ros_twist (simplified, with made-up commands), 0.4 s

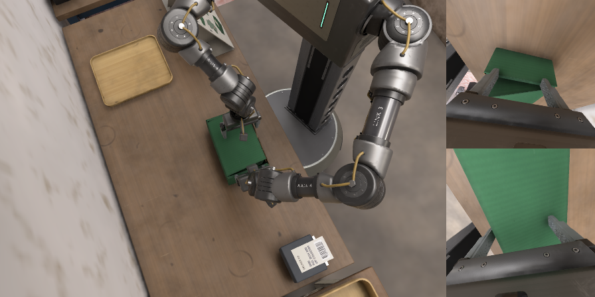R 391 26 110, 2 0 -100, 92 -39 2, 110. L 471 165 92, -18 -44 -88, 92 -39 0, 87. Base. Camera 725 422 1325, -19 -30 -94, -74 66 -6

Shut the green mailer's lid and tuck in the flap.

right_twist: {linear: {x: -0.009, y: 0.004, z: -0.030}, angular: {x: 0.00, y: 0.00, z: 0.00}}
right_gripper: {position: 0.110}
left_twist: {linear: {x: 0.000, y: 0.000, z: 0.000}, angular: {x: 0.00, y: 0.00, z: 0.00}}
left_gripper: {position: 0.088}
cmd_vel: {linear: {x: 0.000, y: 0.000}, angular: {z: 0.000}}
